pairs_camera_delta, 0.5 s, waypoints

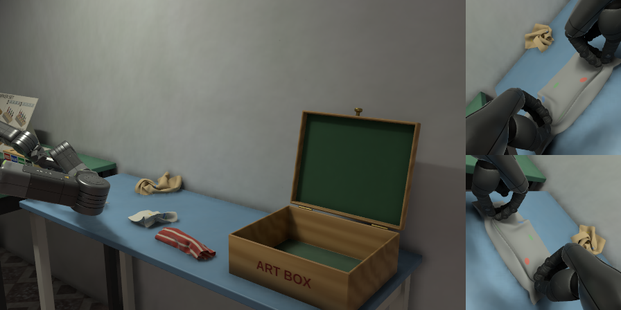R -535 161 1756, 1 97 24, 33 -23 91, 0, tips 16 41 125, 24 52 126, 4 46 125, -10 41 57, -22 41 51. L -658 136 1865, 0 97 24, -86 12 -49, 0, tips 15 -43 122, 24 -55 125, 7 -54 124, -10 -43 56, -22 -42 51. Base. Camera 615, -1 -97 -25

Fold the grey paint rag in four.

R: position x=-7 y=-2 z=-9 thumb thumb_x=+2 thumb_y=+23 thumb_z=-10 index index_x=-3 index_y=-11 index_z=-5 middle middle_x=+1 middle_y=-9 middle_z=-5 ring ring_x=+0 ring_y=+2 ring_z=-1 little little_x=+0 little_y=+0 little_z=+0 | L: position x=-7 y=-1 z=-9 rotation rx=+0.0 ry=+0.0 rz=+0.1 thumb thumb_x=+2 thumb_y=-14 thumb_z=-6 index index_x=-2 index_y=+8 index_z=-3 middle middle_x=-1 middle_y=+7 middle_z=-3 ring ring_x=+0 ring_y=+0 ring_z=+0 little little_x=+0 little_y=+0 little_z=+0 | base forward=+0 left=+0 turn_left=+0.0
